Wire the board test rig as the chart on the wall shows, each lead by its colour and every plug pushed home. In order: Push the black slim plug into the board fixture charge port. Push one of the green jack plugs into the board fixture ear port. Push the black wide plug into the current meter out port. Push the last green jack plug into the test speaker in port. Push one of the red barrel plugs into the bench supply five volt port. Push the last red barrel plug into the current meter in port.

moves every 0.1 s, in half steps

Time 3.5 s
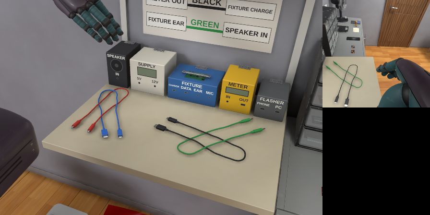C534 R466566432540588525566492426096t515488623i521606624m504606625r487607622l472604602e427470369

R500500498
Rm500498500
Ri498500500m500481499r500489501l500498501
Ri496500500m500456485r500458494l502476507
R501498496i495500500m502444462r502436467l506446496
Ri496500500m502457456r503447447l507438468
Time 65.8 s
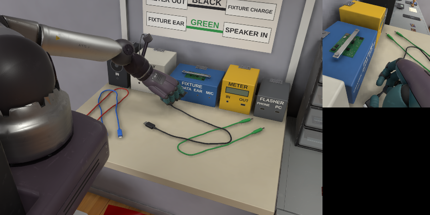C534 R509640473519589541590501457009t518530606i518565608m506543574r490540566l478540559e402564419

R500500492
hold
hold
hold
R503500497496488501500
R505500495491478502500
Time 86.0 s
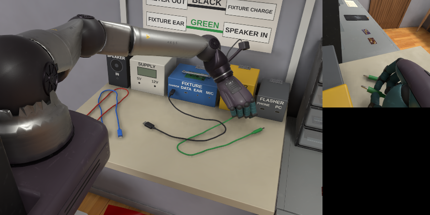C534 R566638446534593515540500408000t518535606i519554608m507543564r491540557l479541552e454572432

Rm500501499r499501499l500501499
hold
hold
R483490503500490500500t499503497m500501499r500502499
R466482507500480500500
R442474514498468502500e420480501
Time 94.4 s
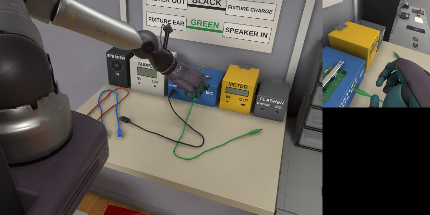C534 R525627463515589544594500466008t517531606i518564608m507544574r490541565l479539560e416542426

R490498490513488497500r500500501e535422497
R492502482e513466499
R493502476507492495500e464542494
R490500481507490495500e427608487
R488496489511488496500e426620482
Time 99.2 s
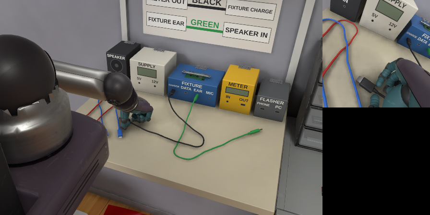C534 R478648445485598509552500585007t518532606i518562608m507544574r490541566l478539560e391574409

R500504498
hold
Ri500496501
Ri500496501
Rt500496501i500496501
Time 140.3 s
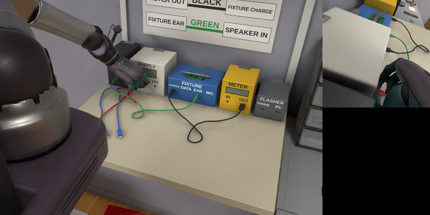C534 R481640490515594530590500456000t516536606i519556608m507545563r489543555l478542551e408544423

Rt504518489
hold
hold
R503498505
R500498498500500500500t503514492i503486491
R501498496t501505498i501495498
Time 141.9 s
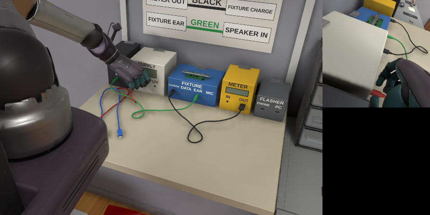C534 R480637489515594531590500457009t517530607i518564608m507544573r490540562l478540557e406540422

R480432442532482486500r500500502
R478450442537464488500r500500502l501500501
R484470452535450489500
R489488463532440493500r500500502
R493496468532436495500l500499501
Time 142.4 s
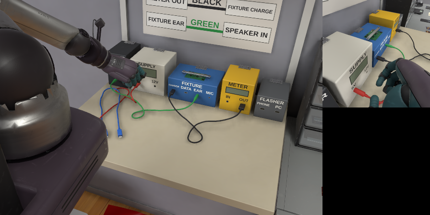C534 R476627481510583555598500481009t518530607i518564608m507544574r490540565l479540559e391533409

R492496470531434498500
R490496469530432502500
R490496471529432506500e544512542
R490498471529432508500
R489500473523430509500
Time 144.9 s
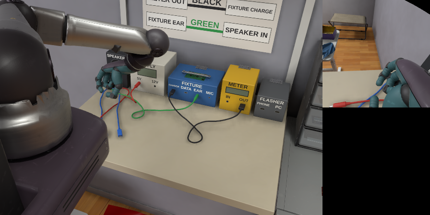C534 R457628454468589468429500570011t517529607i518565608m507544574r490540566l478539559e416562427

R477516475500428500500
R479514475500428502500
R479514473502428502500
R480522469504430501500
R481534465508436500500
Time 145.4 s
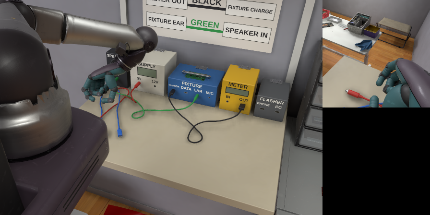C534 R453632449489589457403500525011t517529607i518565608m507544574r490540566l478539559e415561426

R485544464511456498500
R493548468515476497500
R498536479
hold
hold
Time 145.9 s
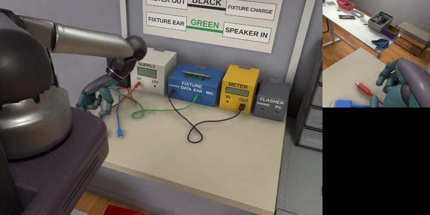C534 R452640444498592462400500505011t517529607i518565608m507544574r490540566l478539559e409566423

Re539388529
hold
hold
hold
hold
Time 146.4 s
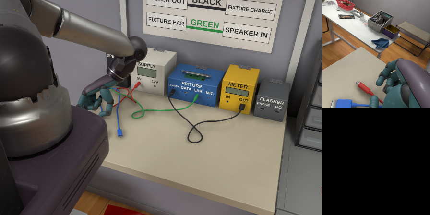C534 R452640444498593462400500505011t517529607i518565608m507544574r490540566l478539559e414552427

hold
R495506487502494500500t500501500i500499500e498492500
R489516477502486500500
R486526470502484500500t500503499i500497499m500500499r500500499l501500499e492494498
R487532473500486500500t500501500i500499500m499500500r501500500l501500500e494504499
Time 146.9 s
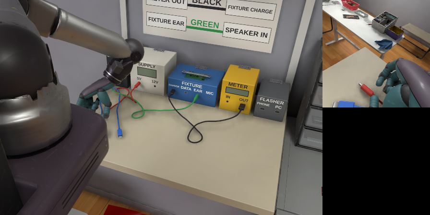C534 R450643441500593463400500499009t518530606i518564608m507544574r490540566l478539559e413551426

R494532480t500502499i500498499r500500499
R499526487t500499500i500500501m500500501r500500501
R499516494t500500501
Rt500500501
hold
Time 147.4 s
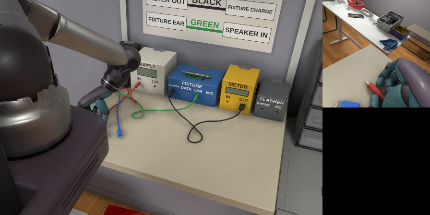C534 R449647439502593463400500496008t518531607i518563608m506544574r490540566l479539559e413553426

Rt500505500i501495500
hold
Ri501495500
Rt500500499i500498499r500500499
Rt500506496i501492495m500500497r500500497l500500498
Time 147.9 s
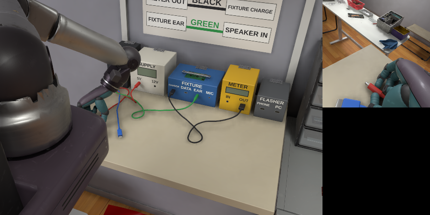C534 R449647439502593463400500496002t518534607i519559608m507544574r490540566l479539559e413552426

Rt501512493i502487492
Rt501513493m500500497r500500497l501500497
R502494498t501507497i502493496m500500497r500500497
R502486498t501505499i501495498m500500497r500500497l501501497
R502474498i501494498m500500497r500500497
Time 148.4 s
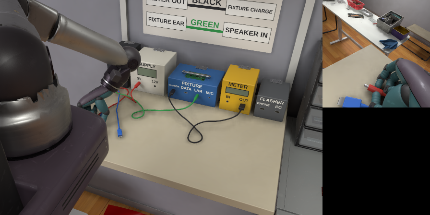C534 R449647439502593463400500496000t517536605i519557607m507544570r490540562l479539556e413552426

R500466498m500500497r500500497l500500498e502468500
R500458498m500500497l500500498e508450502
R501456496t501506497m500500497r500501497l500500498
R503460497
R500470498m500500497l500501498
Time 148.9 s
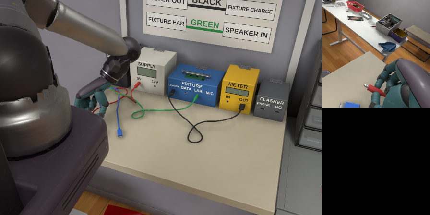C534 R449639439502593463400500496000t517536606i519557608m507544565r490541558l479540553e414544426

hold
R500492498m500501498r500501499
hold
hold
Rr499501499l500501500
R509498496500506500500
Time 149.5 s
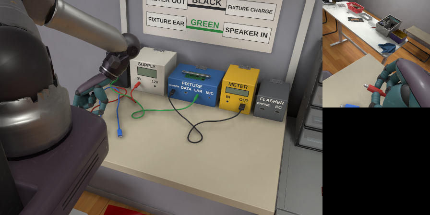C534 R449637439502593463400500496000t517536605i519557608m507545563r490542557l478541551e413543426

R520496492500518500500
R536492485500534500500
R549490480500550502500
R558488476500558502500
R561488474500562500500
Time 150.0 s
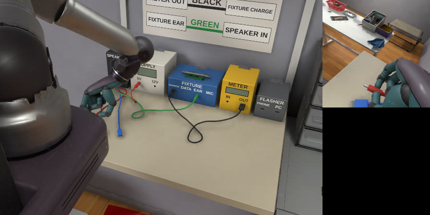C534 R456636436492593463402500521000t517536605i519557608m507545563r490542556l478542551e421540428

R561488474500564500500
R561488474500564500500e556488514
R563488474500564500500
R563488474500564500500
R561488472500564500500
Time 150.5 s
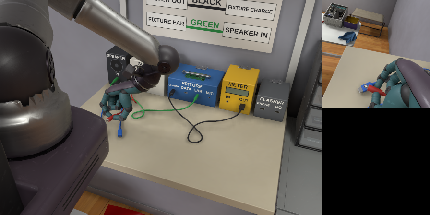C534 R468634431476592471422500563000t517536605i519557608m507545563r490542556l478542551e433537431

R561488472500564500500
R560490476500564500500e556488506
R563490483500564498500e553490503
R563492491500564498500
R566492500500564498500
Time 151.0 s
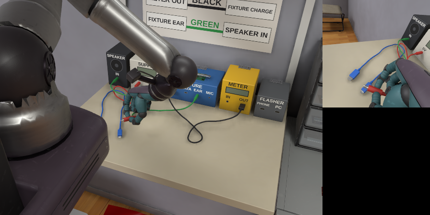C534 R480632428465593485459500591000t517536605i519557608m507545563r490542556l478542551e445534432

R566492506500564500500
R567492512500564500500
R568492517500564500500e529484496
R567494520500564498500e519486496
R567496520500564498500i501493496r500501499e515486495
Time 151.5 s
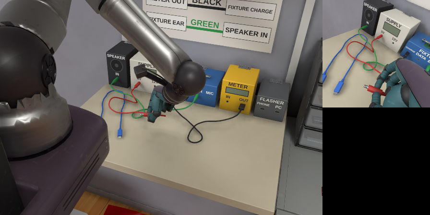C534 R494630431462593502505500600000t517536605i519557608m507545563r490542556l478542551e454530431

R565496520500564498500e511482494
R565496520500564500500t502508497i501491495e505480495
R565496520500564500500t502509496i502490494e499480496
R565498520500564498500t502511495i502489493e491482496
R565498520498564498500t503512494i503488492e487482495
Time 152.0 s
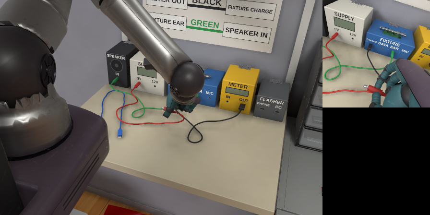C534 R509630436467593518550500587000t517536605i519556608m507545563r490543556l478542551e455527430

R563498520498564498500t503514493i503487491e485482495
R563498522500564498500e480484496
R563500522500564498500i503486492e480486496
R563502522500564498500e480488496
R563504522498564500500e484490497
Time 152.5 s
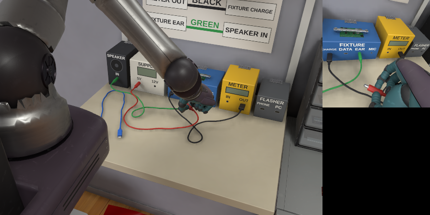C534 R523630441479593531584500555000t517536605i519556608m507545563r490543556l478542551e452523429

R562506524498564500500e486492497
R562508524498564500500e488496499
R562510525498564498500e498498500
R562514525498564498500e508500500
R562516525498564498500e518502500
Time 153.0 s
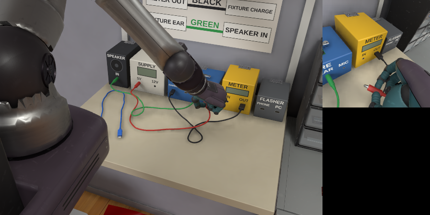C534 R537632447495593536599501511000t517536606i519556608m507545563r490543556l478542551e452522429

R562520525498564498500e526508501
R564520528498562500500e538514502
R555528530500552500500e542524505
R542534533500534498500t502513494i503487492e537536508
R525532528500518498500t502514493i503486491e525538509
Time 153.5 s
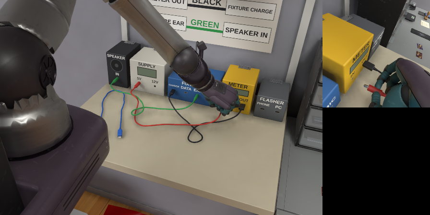C534 R549638453510593535596501471000t517536606i519556608m507545563r490543556l478542551e459525429

R511520517t502510495i502489493l500500499e511524506
Rt501506497i501493496e503512503
Ri500493496
Rt502506497
hold
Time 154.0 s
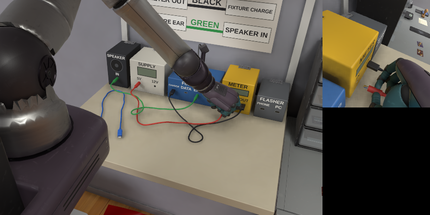C534 R551641455511593534595500468000t517536606i519556608m507545563r490543555l478542550e461528430

hold
hold
R503496503502500498500
R506494509507502497500
R507494514
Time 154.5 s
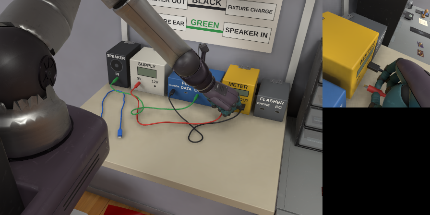C534 R551640456512593535595500468000t518535606i519556608m507545563r490543555l478542550e460528430

R507498514
R506500509
R505500507
R503498507
R503498505
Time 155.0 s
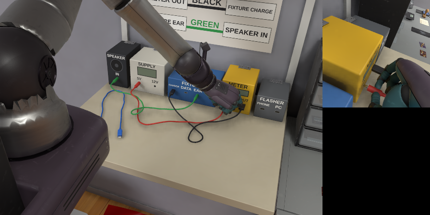C534 R553640459513592537594500467000t518535606i519556608m507545563r490543555l478542550e461529430

R503498507500502500500
R505498507500504500500
Rt501508497l501500501
R503498507t501509496i502491495
Rt502511495i502490493
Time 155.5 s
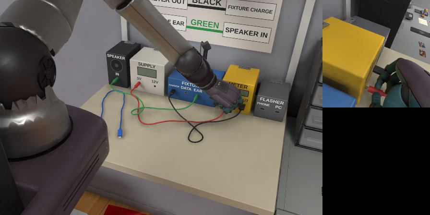C534 R553640459513592536594500465000t516536606i519556608m507545563r490543556l478542551e462529430

Rt503512494i503488492
Rt503514493i503487491
Rt504515492i503486491
R499498504502502500500t504517490i504484489
R497498505502506500500e493504503
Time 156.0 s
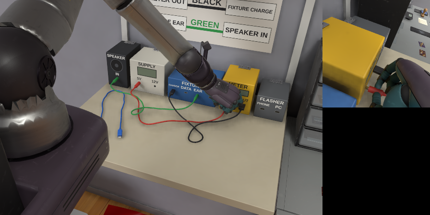C534 R553640459514592537594500465000t516536605i519556608m507545563r490543556l478542551e462529430

R496498507500510500500t504518490i504483489
R496498509500510500500
R498496512500508500500
R499496514502508500500
R499496514
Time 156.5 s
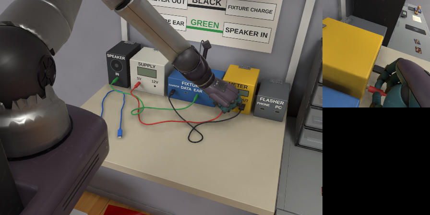C534 R553640460516592535591500458000t516537606i518556608m507545563r490543556l478542551e461530430

R499498514502504500500
R501496516
R502496519
R502496521
R504496521
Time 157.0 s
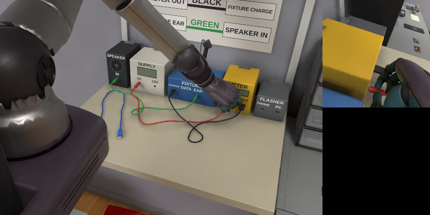C534 R553640461517592535590500456000t515537605i518557608m507545563r490543556l478542551e461530430

R504498521
R501498516
R500496518
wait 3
R500498508500500500500
R500498500t505513493i503486491
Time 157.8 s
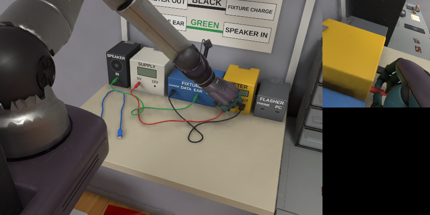C534 R554640462517592535590500456000t515537605i518557608m507545563r490543556l478542551e462530430

R500498498t502504498i501495497
Rt500499500i500501500
R498498502t499497500i499503500
R496496501t499495500i499505500
R493478494t501493502i499507500m500499505r500498504l500498504
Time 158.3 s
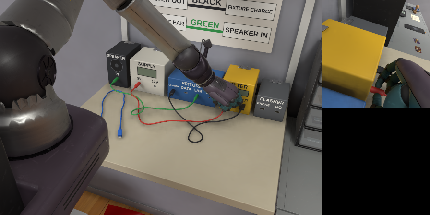C534 R553640462517592535590500456004t515534605i518560608m507545563r490543556l478542551e461530430

R492458482504500499500t502494501i499507499m500498507l500499503
R486438462514500493500t503497500i500504499m500499509r500498507l501498506
R477432444525498489500t501495500i499505500r500500504l500500503
R462428429534498485500t500494501i499505500m500501504r500500504l500500503
R452428416538496484500t500494500i499505500r500500502l500500502
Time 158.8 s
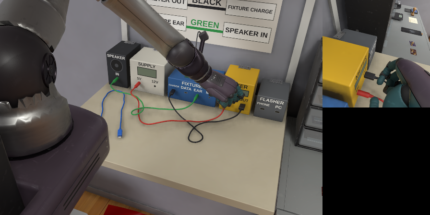C534 R550629454521587545590501457016t517526607i517569608m507543572r490541563l478540557e450525430

R443430410541494482500t499491501i499509500m500500502r500500502
R440432406541494482500t500495500i500505500r500500502e377550494
R440434407541494482500t498489507i499510508l501500501
R443438412538494484500t499494505i499504502r500499501
R454448427532494486500t499491509i499508511r500499501
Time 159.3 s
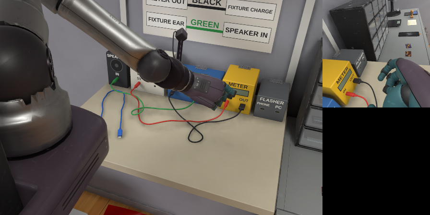C534 R537614437529567568592501461033t515514612i516580613m507543574r490541565l479540559e425533429

R467462444525494489500t499493509l500499501
R481478465516496493500i500504508
R492490482i500503503
Ri500503502
Rt501500500
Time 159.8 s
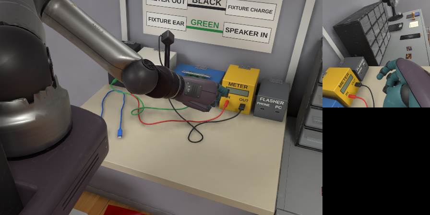C534 R532608430530558576593500463044t514507621i515587622m507543574r490540566l478539560e421536428

Rt501499500
hold
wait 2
R502502498e494508501
Rt499500500
R500502498
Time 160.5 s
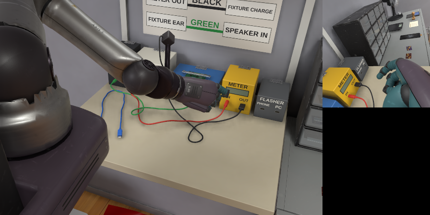C534 R533609430530558576593500463045t515506621i515588622m507543574r490540566l478539560e421538428

hold
hold
Rt499500501
hold
Rt499500500
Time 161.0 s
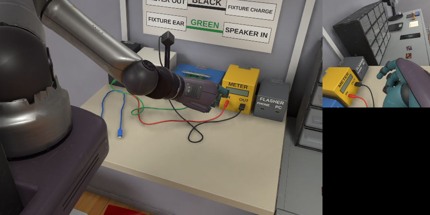C534 R532609430530558576593500463045t514506622i515588622m507543574r490540566l478539560e420538428

hold
hold
hold
hold
hold
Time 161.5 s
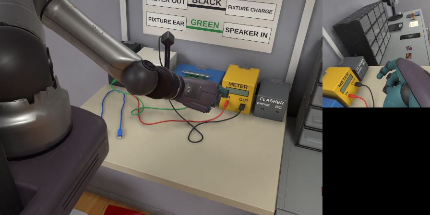C534 R532609430530558576593500463045t513506621i515588622m507543574r490540566l478539560e420538428

done
